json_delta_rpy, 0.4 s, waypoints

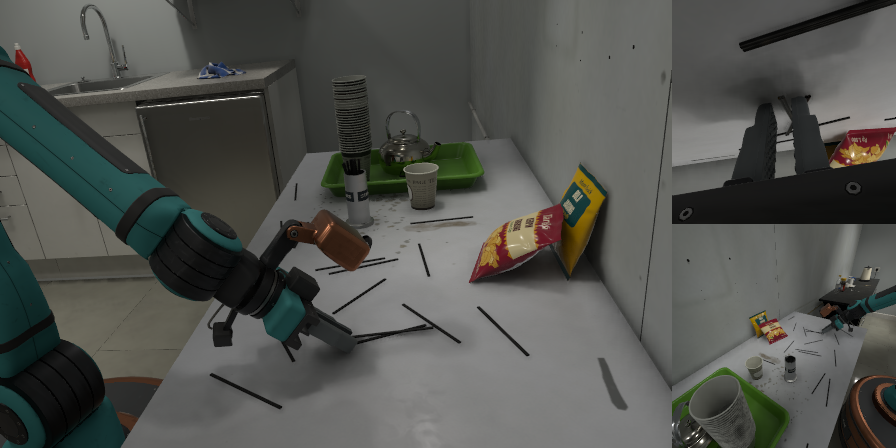R 554 121 16, 53 47 -71, -66 75 0, 13. Camera 857 -414 431, -44 81 -38, 89 44 -11

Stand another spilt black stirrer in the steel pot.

{"arm": {"position": {"x": 0.7, "y": 0.7, "z": -0.6}, "rotation": {"roll": -0.2, "pitch": 0.0, "yaw": 0.0}}}
